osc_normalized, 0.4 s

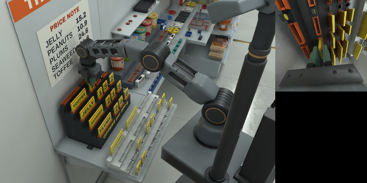R 651 158 1040, 0 0 -100, -95 -32 0, 13. Base. Camera -229 786 1897, 51 -56 -66, -74 -67 0

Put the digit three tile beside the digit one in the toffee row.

[-0.124, -0.143, 0.122, 0.000, 0.000, 0.000, 0.56, 0.000, 0.000, 0.000]
